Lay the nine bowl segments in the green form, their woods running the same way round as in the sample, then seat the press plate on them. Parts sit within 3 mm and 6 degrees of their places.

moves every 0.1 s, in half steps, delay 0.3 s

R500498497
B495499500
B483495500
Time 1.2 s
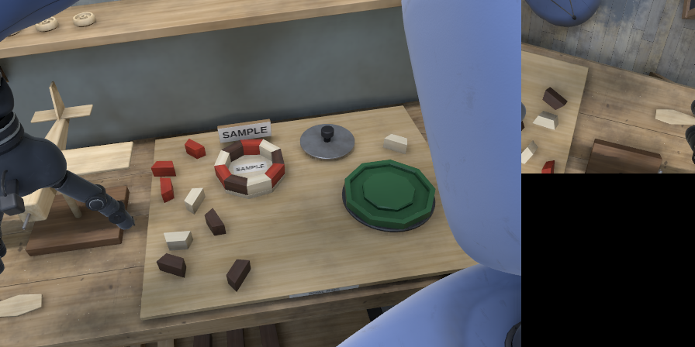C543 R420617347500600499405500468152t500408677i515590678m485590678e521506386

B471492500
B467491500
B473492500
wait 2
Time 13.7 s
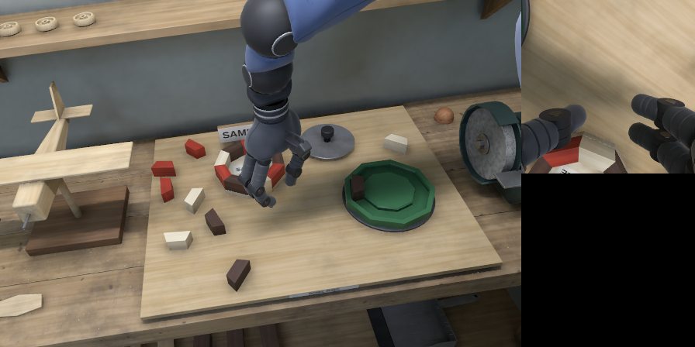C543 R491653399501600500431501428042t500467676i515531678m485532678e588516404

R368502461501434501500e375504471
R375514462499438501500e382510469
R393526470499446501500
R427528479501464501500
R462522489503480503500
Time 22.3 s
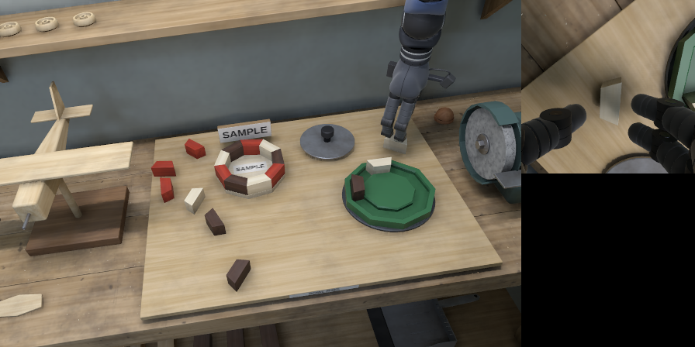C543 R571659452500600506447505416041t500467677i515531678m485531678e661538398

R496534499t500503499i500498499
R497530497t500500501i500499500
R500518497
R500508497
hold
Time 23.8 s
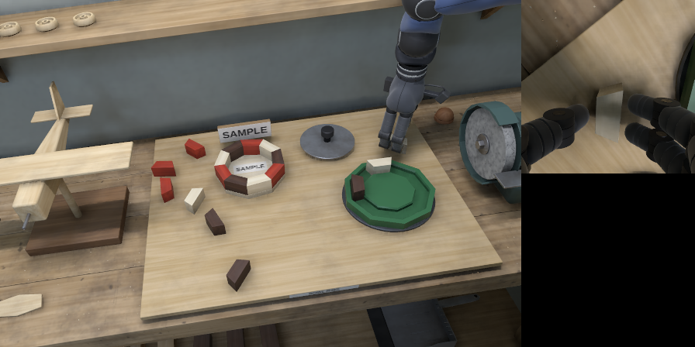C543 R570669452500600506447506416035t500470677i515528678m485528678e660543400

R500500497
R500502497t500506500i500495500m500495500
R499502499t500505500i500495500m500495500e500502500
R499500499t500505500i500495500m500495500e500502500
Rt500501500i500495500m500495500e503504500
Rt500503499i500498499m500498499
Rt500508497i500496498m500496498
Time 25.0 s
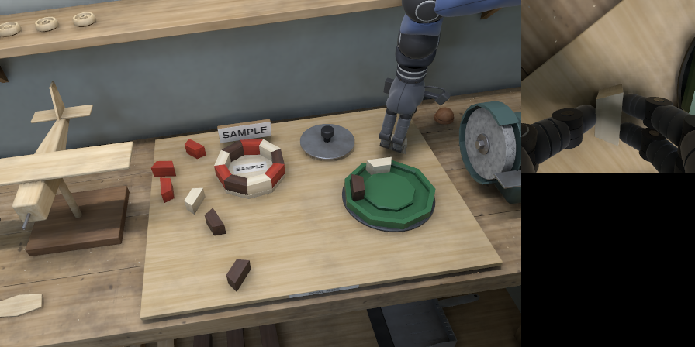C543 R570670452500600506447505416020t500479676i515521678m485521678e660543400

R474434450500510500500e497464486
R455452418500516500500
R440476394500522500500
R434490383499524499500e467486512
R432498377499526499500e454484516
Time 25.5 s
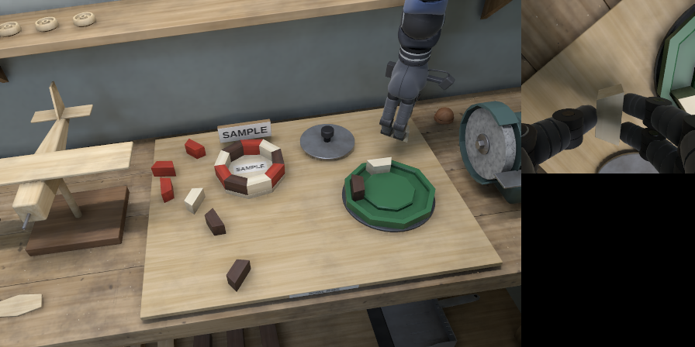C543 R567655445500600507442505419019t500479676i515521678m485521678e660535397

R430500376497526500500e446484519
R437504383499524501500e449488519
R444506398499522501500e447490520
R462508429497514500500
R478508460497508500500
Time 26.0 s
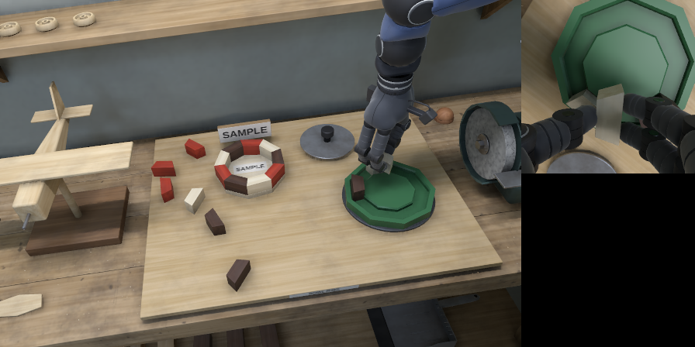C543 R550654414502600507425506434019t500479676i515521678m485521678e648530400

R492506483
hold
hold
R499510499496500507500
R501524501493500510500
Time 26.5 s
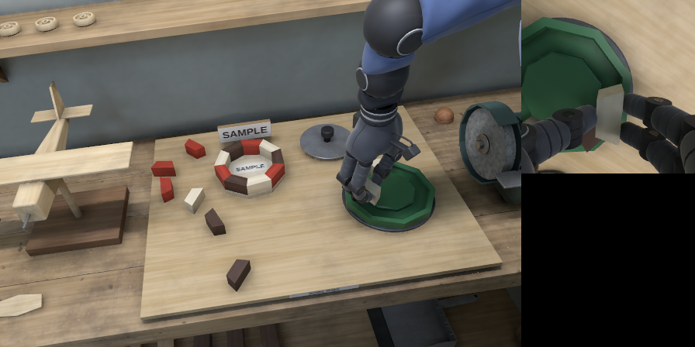C543 R544656401503600506419506441019t500479676i515521678m485521678e641529403

R504532504494500508500
R500530503
R497524500
R497518497
R500510497
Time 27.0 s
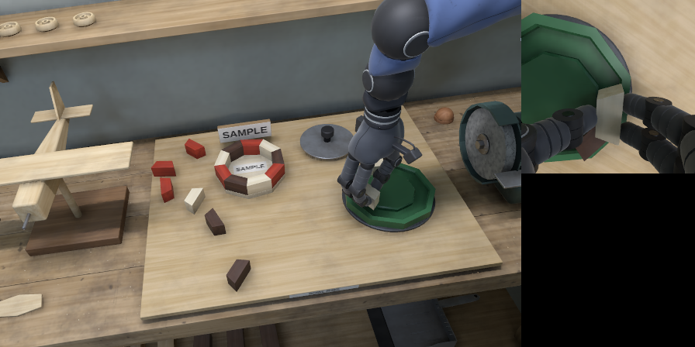C543 R544661402498600502419500441019t500479676i515521678m485521678e646536404

R500502497
hold
hold
R497498497t500504499i500496498m500496498
R497502497t500499500i500499500m500499500
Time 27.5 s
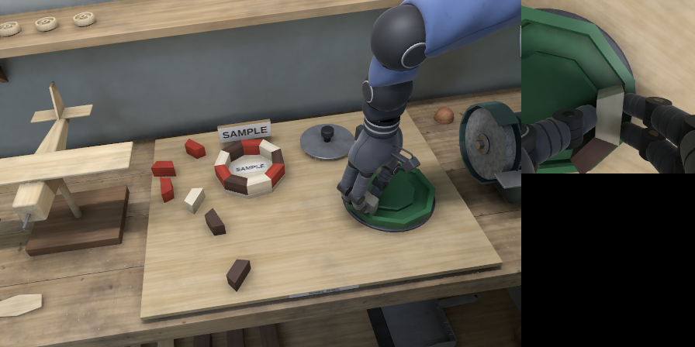C543 R544665402498600502419500441019t500479676i515521678m485521678e646538405

Rt500499500i500502500m500502500e501500499
R500500497t500498500i500503500m500503500
R500492497t500497500i500504500m500504500
R499480499t500492500i500508500m500508500
R496458499t500492500i500508500m500508500
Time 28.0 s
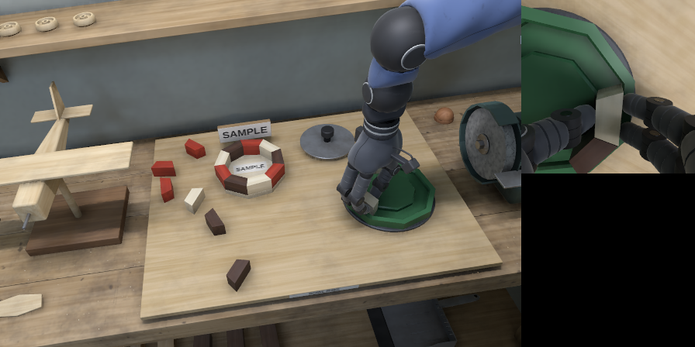C543 R544666402498600503419500441023t500477676i515523678m485523678e645537405

R493440498t500494500
R480444505499504499500t500497500
R463456513497508500500e476476498
R444478520496510499500
R433490526494510500500
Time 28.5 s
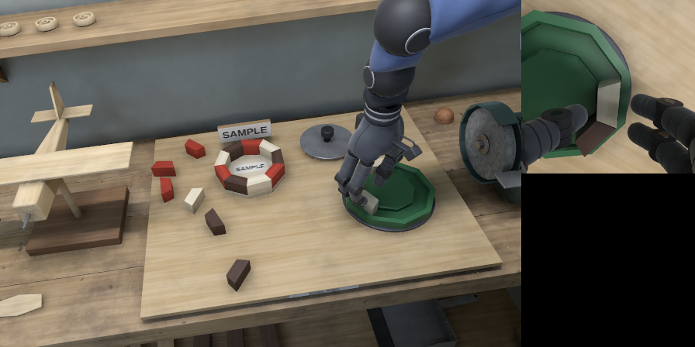C543 R542655403497600502419499442041t500468676i515531678m485531678e646532403

R424498528496512501500
R420498527496514501500e430504523
R412496524497514500500e422500522
R403496524497512500500e415506524
R395498523496512501500e408512522
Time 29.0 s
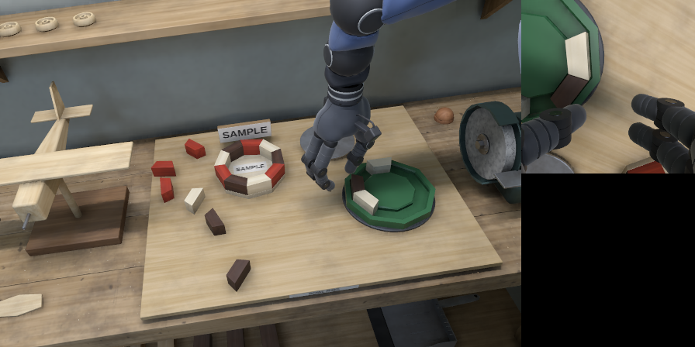C543 R525653410498600498413497451042t500467676i515532678m485532678e629530407

R388498522496512501500e402512519
R379498522499512501500e394514516
R371496519499512501500e384516512
R360496518496514501500e373520506
R353498517496514501500e364522500
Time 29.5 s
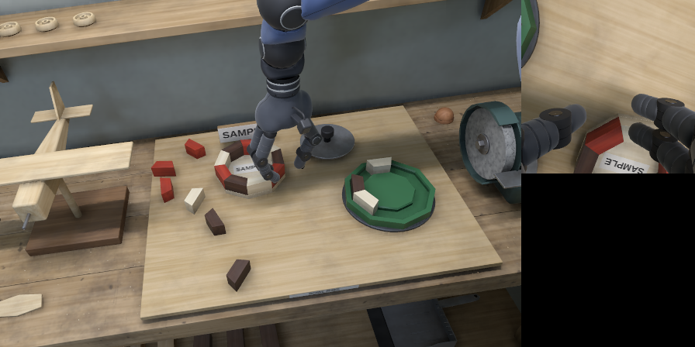C543 R497653417498600494408496461042t500467676i515532678m485532678e601531412

R347500517497512500500e357526493
R344502517499512501500e352532484
R351514515499512501500e358540479
R370526512499510501500e370546478
R411528505500506503500e410540484
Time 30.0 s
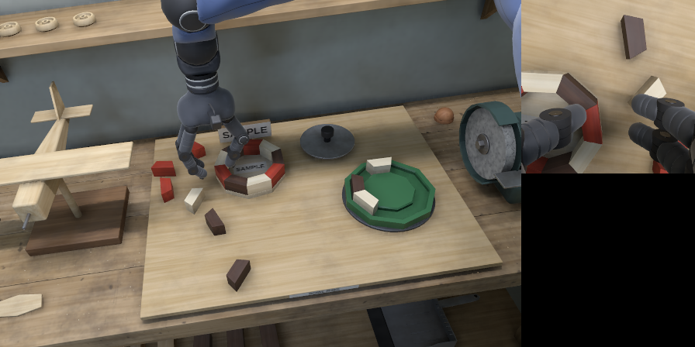C543 R457653422498599490404495473042t500467676i515532678m485532678e563537410

R450524503501504501500
R484512501
hold
R501498499
hold
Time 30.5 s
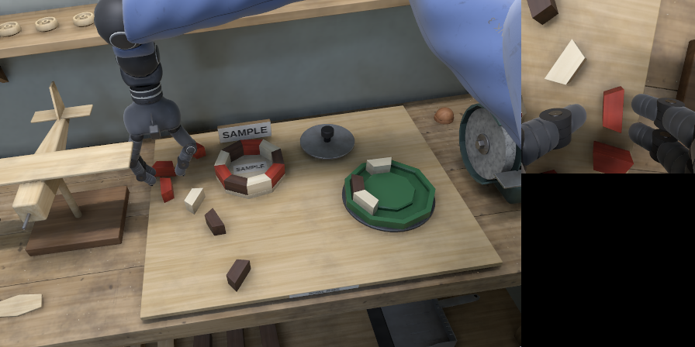C543 R436660424498599488402495479042t500467676i515532678m485532678e542544406

hold
hold
hold
R500500497
hold
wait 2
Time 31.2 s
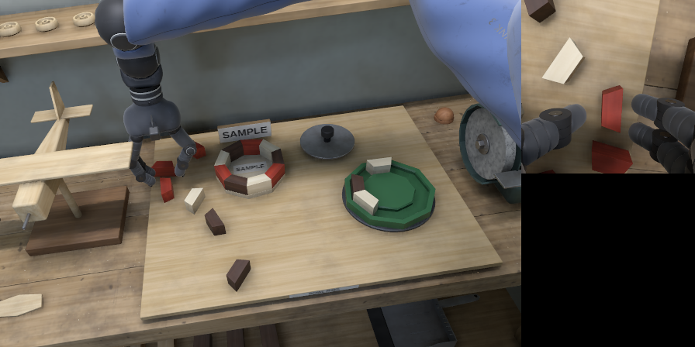C543 R436660424497599489402495479042t500467676i515532678m485532678e542544406

R494508500t500501500i500498500m500498500
R490520501t500504499i500496499m500496499
R490532501t500501500i500498500m500498500
R490536501t500504499i500496499m500496499
R493528498t500501500i500499500m500499500
R497518497t500504499i500496499m500496499
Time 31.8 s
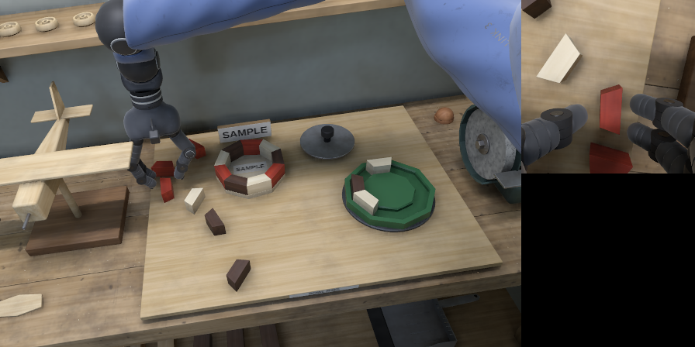C543 R435664424497599488402495479037t500470676i515529678m485529678e540547406

R500508497t500500501i500499500m500499500
R500502497t500499501i500501500m500501500
Rm500502501
hold
Rt500504500i500497500m500497500
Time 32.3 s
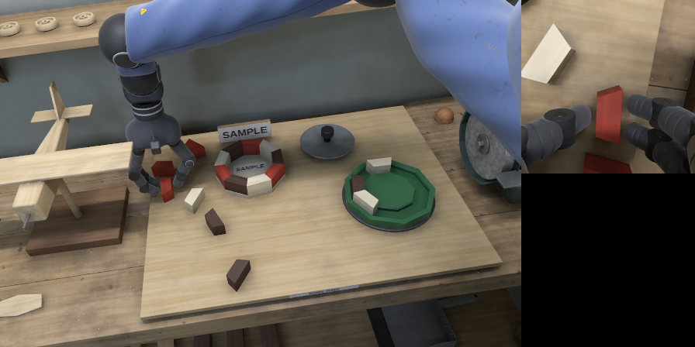C543 R434669425497599489402495479034t500471676i515527678m485527677e539551407

R499500499t500505500m500495500
R499502499t500505500i500496500m500495500
R500504497500498500500t500505500i500496500m500495500
R500502497t500505500i500496500m500495500
Rt500505500i500496500m500495500
Rt500501500i500501501m500499500
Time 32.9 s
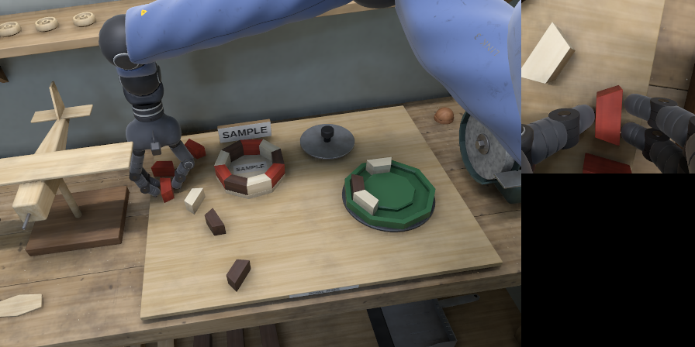C543 R434670425497599488403495478024t500477676i515524678m485523678e539551407

Rt500504498i500498499m500497498
Rt500507497i500495498m500494498
Rt500510496i500493497m500492497
R499484496
R500468497
R506444497501502501500
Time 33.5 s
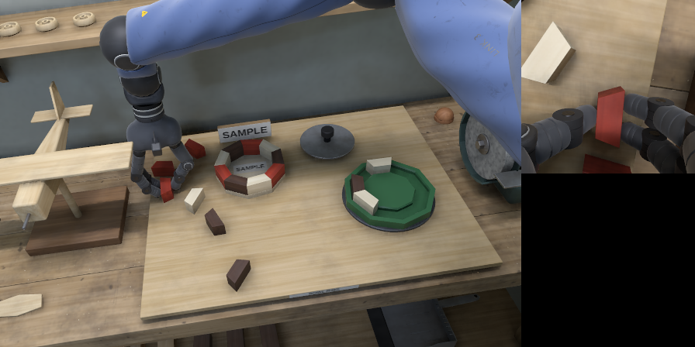C543 R434670425497599488403495478020t500479676i515522678m485521678e539552407

R518432496500504500500e520460495
R551436495501512499500e551460507
R582452496501522499500e587472522
R613474499500528500500e618486534
R629492498499532499500
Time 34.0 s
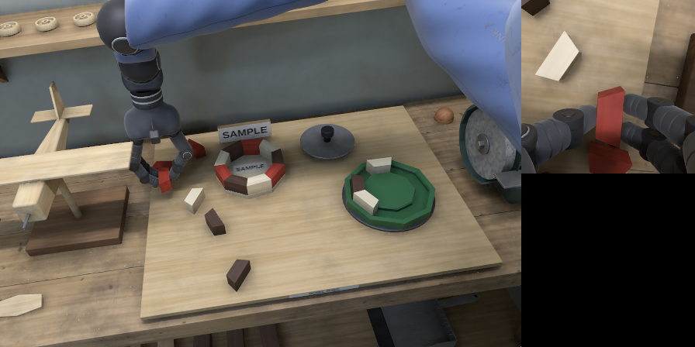C543 R437658425496599489402494480019t500479676i515522677m485521678e547543407

R633500497499534499500
R632500496499534499500e634510524
R630498494499534499500e634508515
R630498494499534499500e636510508
R633500497499534499500e634514501
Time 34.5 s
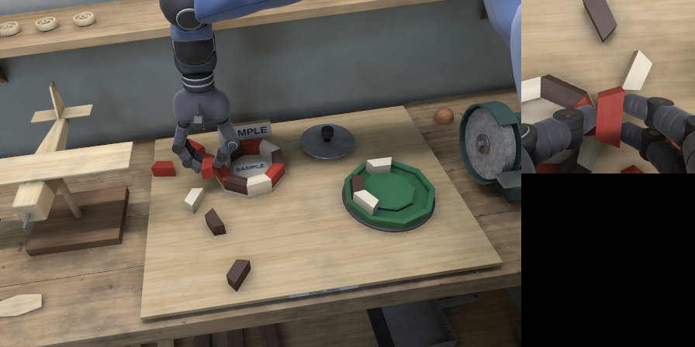C543 R469654425494599492400494507019t500479676i515522677m485521678e582541415

R633500497499534499500e636514494
R630498497499532499500e626488479
R630496497499532499500e622478469
R630496497500534500500e628496466
R630498497500534500500e632516464
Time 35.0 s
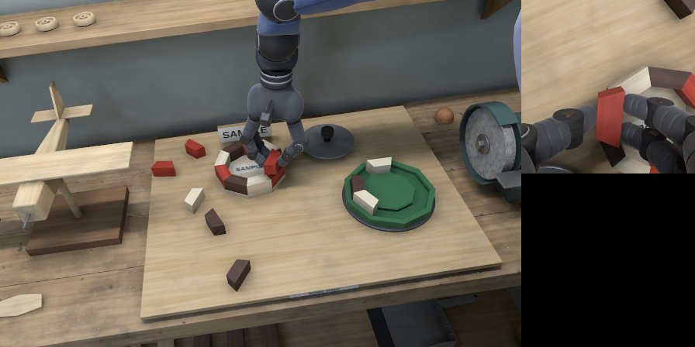C543 R504654424491599494408494538019t500479676i515522677m485521678e619541414

R622502497497530500500e621524464
R605506496497526500500e603524465
R569508497499518499500
R535506496500510497500
R511502497500504497500
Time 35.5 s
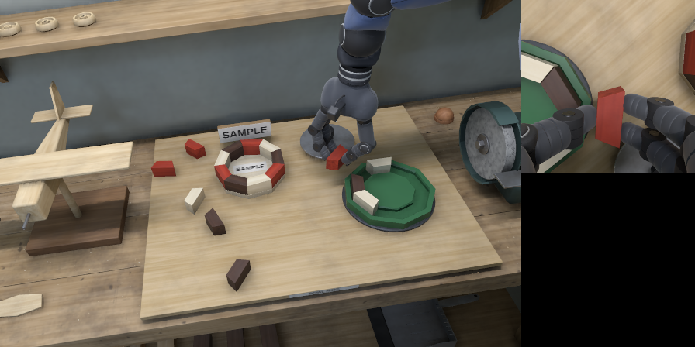C543 R538655424489599496423494563019t500479676i515522677m485521678e652543404

hold
hold
hold
hold
hold
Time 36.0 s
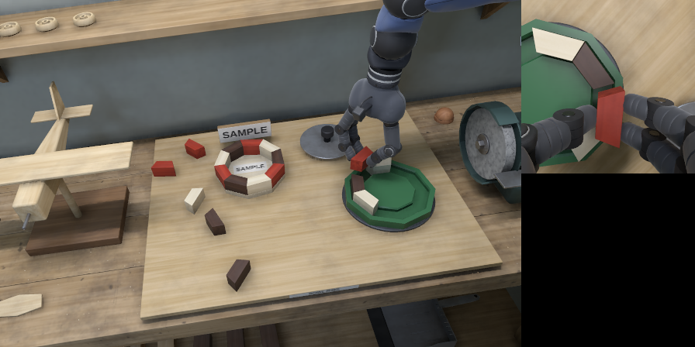C543 R545656424489599497427494568019t500479676i515522677m485521678e657545403

R497496497
hold
hold
hold
R499508496
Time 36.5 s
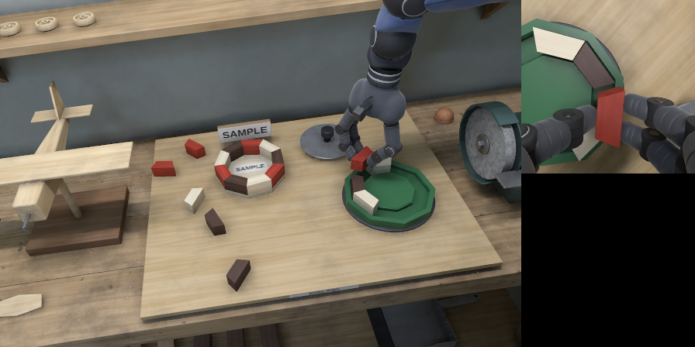C543 R545656424489599497427494568019t500479676i515522677m485521678e656545403

R497520494
R499524493
R502520493500498500500
R503514494
R503512494
R501514496
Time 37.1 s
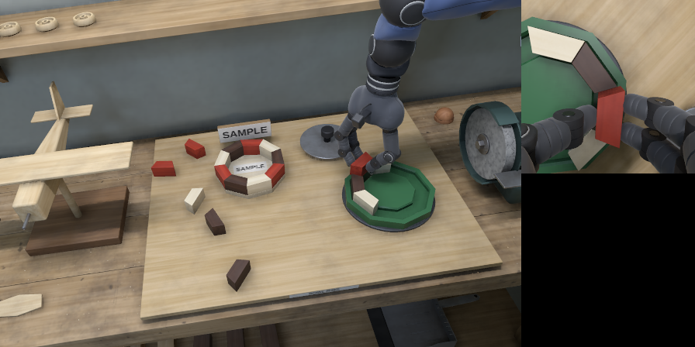C543 R545661423490599497427495568019t500479676i515522677m485521678e656548404

R500514497
R499508499
hold
hold
hold
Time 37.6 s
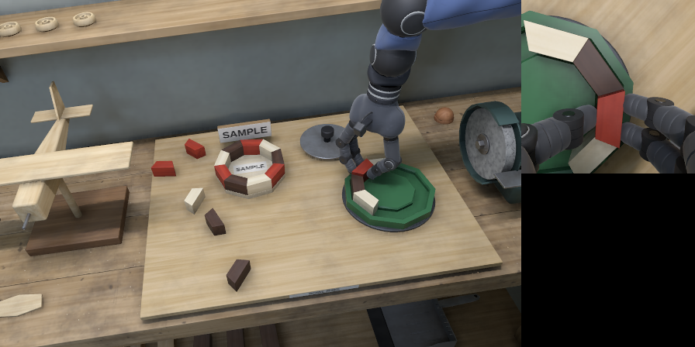C543 R546665423489599496427495568019t500479676i515522677m485521678e657550405

R499498496t500504499i500497499m500496499
R497502497t500501500i500499500m500499500e497498500
R499502499t500499500i500501500m500502500e497498500
R499500499t500497500i500503500m500503500e500502500
R500492497t500496500i500504500m500504500e501502499
R499480496t500490500i500508500m500508500e504496496
R494458497500498500500t500491500
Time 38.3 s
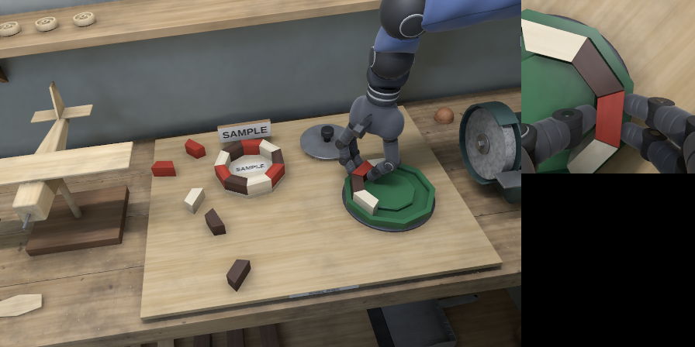C543 R546666423490599497427495568023t500478676i515523677m485523678e656549405

R486440500501494499500m500505500
R456440503504478499500
R422456508507458499500e425462520
R388476513510440496500m500501500e385462533
R367490517513428496500e365468535
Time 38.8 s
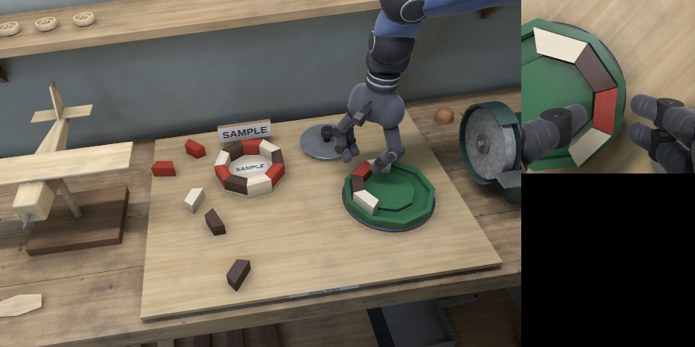C543 R542655424490599497422494562041t500467677i515531678m485531678e653544404

R358498517513422496500e354476532
R357496518513420496500i500500501e351476524
R358496517513422496500e353478514
R357496515513422496500e349480504
R358498517513420493500e346482495
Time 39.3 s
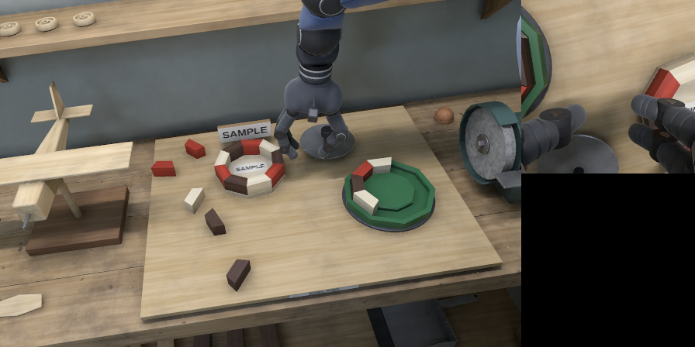C543 R508653429494600501400494501042t500467676i515531678m485532678e616534412

R357496518513420493500e345484486
R357496518511422492500e345486477
R357496518511422492500e345496471
R360498518510422490500e355522476
R364502517509424492500
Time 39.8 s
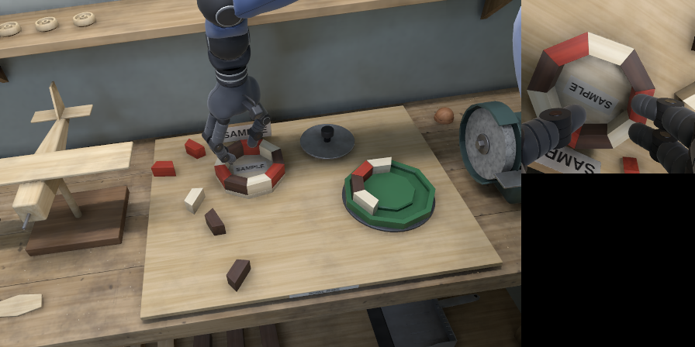C543 R471653434497600507425502434042t500467676i515531678m485532678e574528409

R372516517507430490500
R385526516509436492500
R418528510507454493500
R456522506506474497500
R486512503
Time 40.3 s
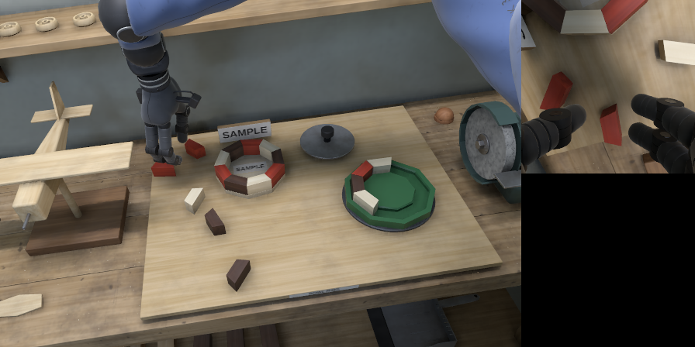C543 R436656439500599511483511402042t500467676i515531678m485532678e536533398

R499504501
R501498499501500501500
R501498499
Rt500503500i500497500m500496500
R501508501500500503500i500497499m500498499
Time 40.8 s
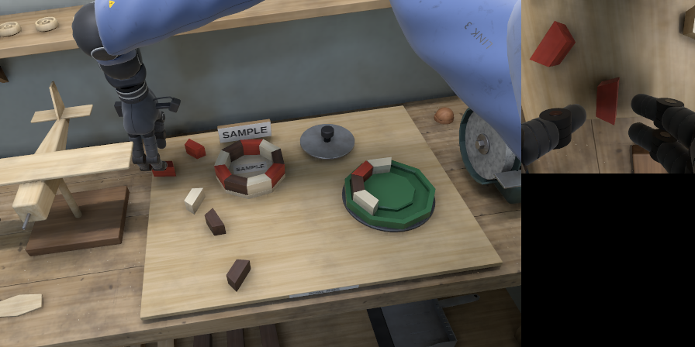C543 R430659440500599513494513401042t500467676i515531678m485532678e529536396

R500520506499500504500t500502500i500497500m500498500
R503530509497500506500t500502499i500497499m500498499
R501536507498500507500t500501500i500499500m500499500e512530519
R500532503498500507500e512524516
R500522497497500506500
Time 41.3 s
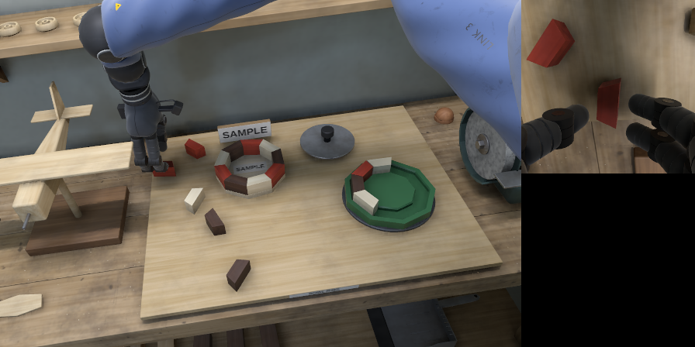C543 R430663441498599512494512401036t500470676i515528678m485529678e531539398

R500508500
hold
hold
hold
R499498496t500504500i500495500m500496500
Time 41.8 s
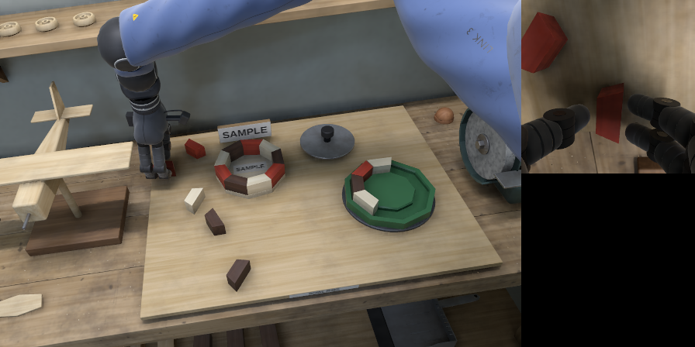C543 R430669442494599511494510401035t500471676i515528678m485528678e534542401

R499500496
R500502497t500504500i500495500m500496500
R500502497t500504500i500495500m500496500
Rt500504500i500495500m500496500
Rt500504500i500495500m500496500
Rt500499500i500501500m500496500
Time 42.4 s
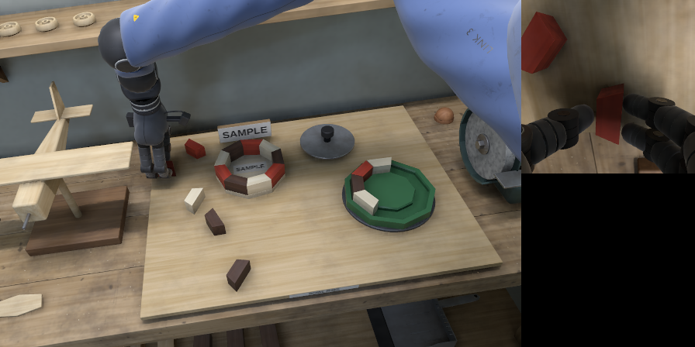C543 R430670442494599511494510401025t500476676i515522678m485524678e534542401

Rt500503499i500497499m500499500
R499500499t500507498i500495498m500497499
Rt500511496i500492497m500495498
Rm500494498
R500500497i500492498m500493498
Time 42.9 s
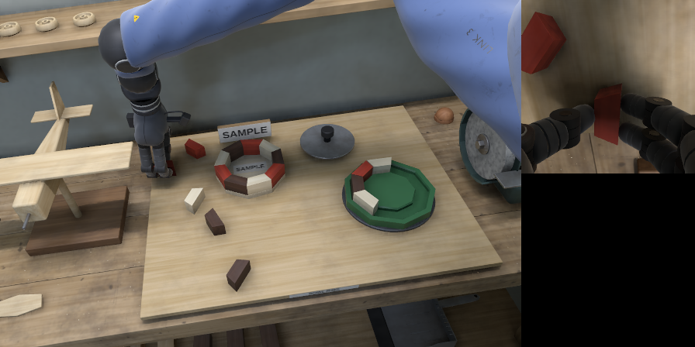C543 R430670442494599511494510401021t500477677i515520678m485521678e534542401

Rt500509497
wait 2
R500488497506500500500
R500470497508500500500
R507444493
R519430488501502501500
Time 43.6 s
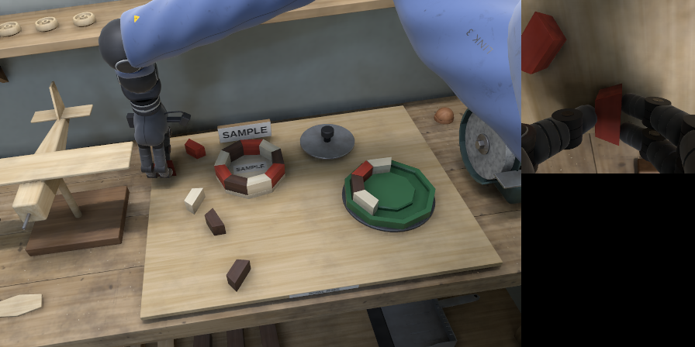C543 R430670442494599511494510401020t500478676i515520678m485521678e534542401

R550436477497504500500
R583452468493504498500e580458514
R610476458493504498500e601464522
R625492452496506499500e615472525
R631500449497506500500e620480524
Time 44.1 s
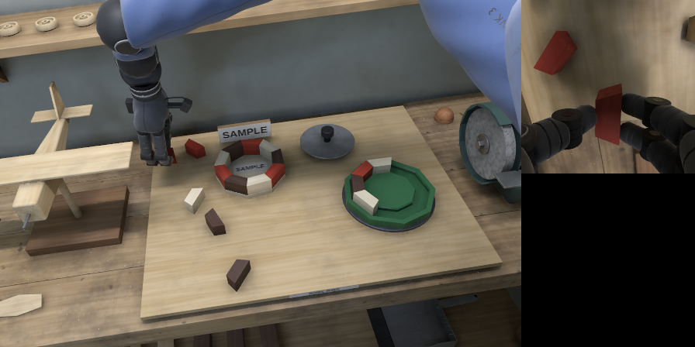C543 R438656439493599513492513401020t500479676i515520678m485521678e547530401

R630498447497506500500e618482519
R631498446497506497500e617486515
R628498446497506497500e613490508
R631502446497506497500e616492502
R633500448497508497500e617492498
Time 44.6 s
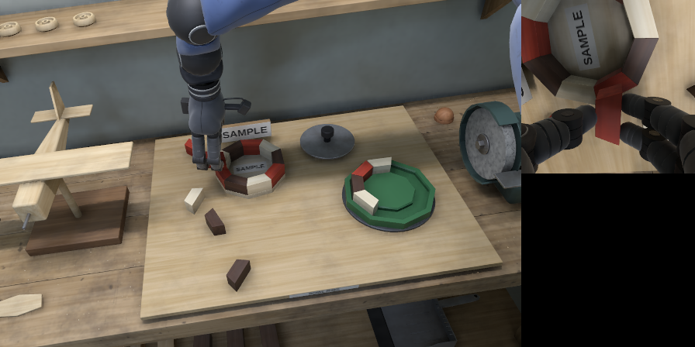C543 R471654427493599512487511402020t500479676i515520678m485521678e579523407

R631498446497508497500e619494494
R631500446496506499500e622498488
R630500447497506497500e621502484
R631500446497506497500e622504477
R631500446497506497500e625508471
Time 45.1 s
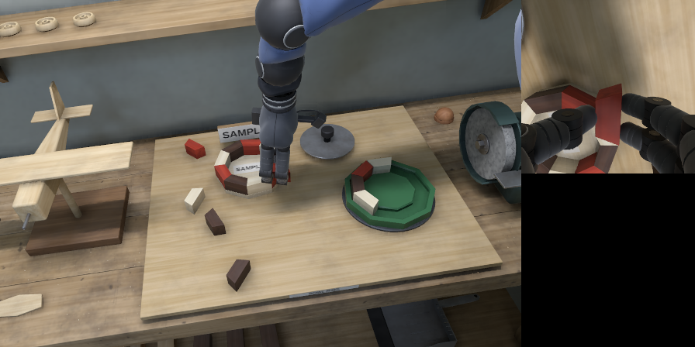C543 R506654413494599512481510402020t500479676i515520678m485521678e612520405

R630500447499508499500e628512466
R620504452499506499500e618518464
R603508457497506497500e605522468
R568508470e571520479
R537508484e537514489
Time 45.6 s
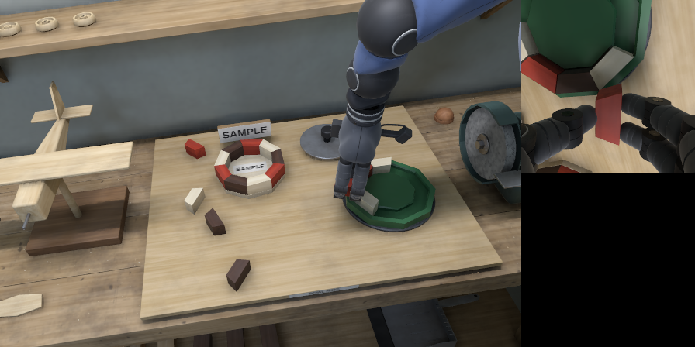C543 R541654400494599512475510404020t500479676i515520678m485521678e645521397

R514504492
hold
hold
Rt500508498i500491497
hold
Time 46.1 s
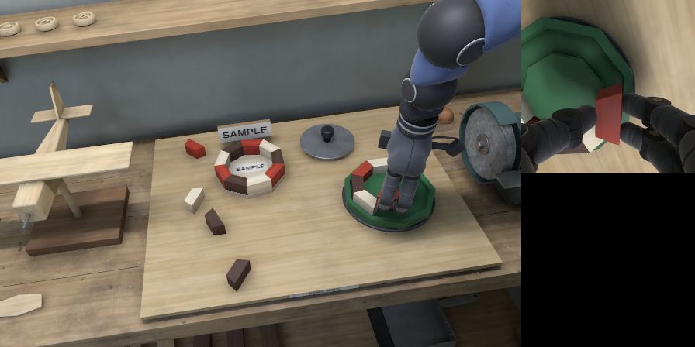C543 R554656395495599510473509404020t500479676i515520678m485521678e654524394

hold
hold
R497496497
hold
hold
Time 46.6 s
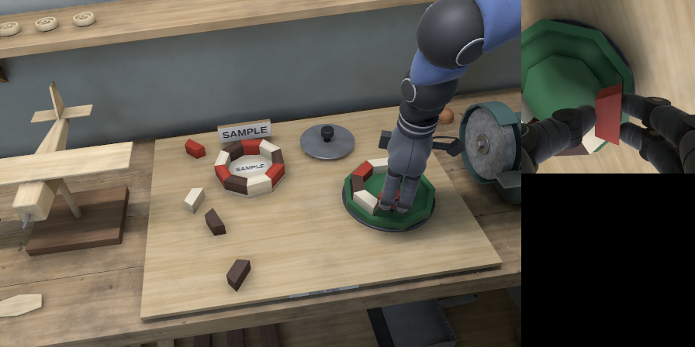C543 R554656395496599510473509404020t500478676i515520678m485521678e654524394

hold
R499508499
R497518497499502501500
R496526499e510542519
R497528500e514558526
R497526500e509550521
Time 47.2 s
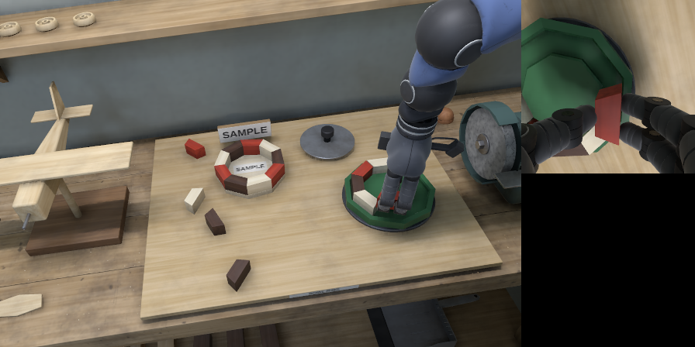C543 R554658395495599510472508404020t500478676i515520678m485521678e654525395

R499520499
R497508497
hold
hold
hold
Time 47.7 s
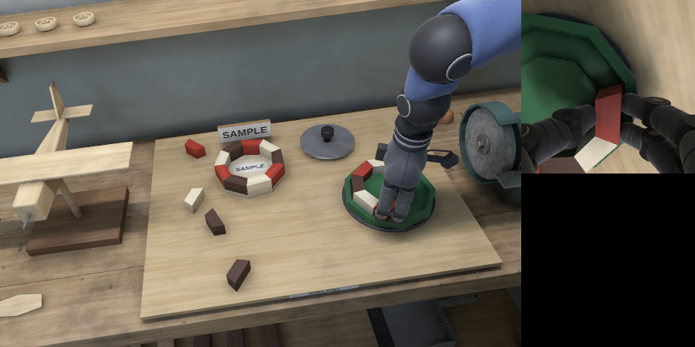C543 R554664395495599509472508404020t500478676i515520678m485521678e654533399

R500500497t500506498i500493498m500494498
R500502497t500502499i500498499m500498499
R500502497t500499500i500501500m500501500
Rt500498500i500502500m500502500
R497494497t500497500i500504500m500504500
R497482497t500496500i500505500m500505500
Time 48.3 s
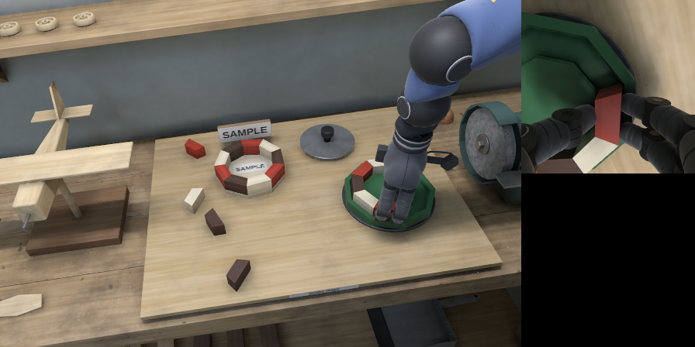C543 R554665395495599510472508404021t500477677i515520678m485521678e654534399

R496458496501498499500t500492500i500510500m500508500
R489440491501494499500t500493500
R461442482500480497500e475460491
R430456470499466496500m500502500e433456509
R399476461499452493500e392460526
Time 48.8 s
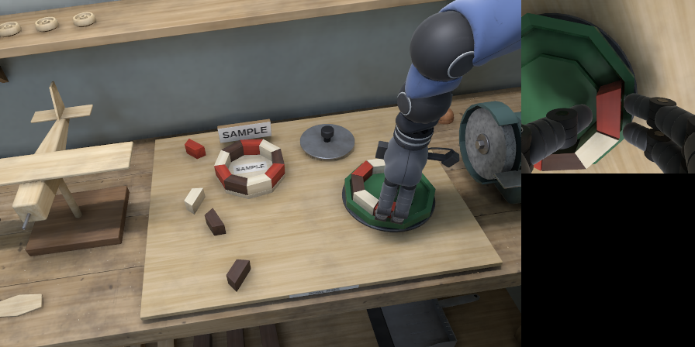C543 R553659395495599510473509404036t500470677i515528678m485529678e655530397

R379492452497442491500e366470534
R372500448496436493500e358480531
R372498448497434494500e361484523
R374498447496434496500e362488516
R372498445496434496500e363492510
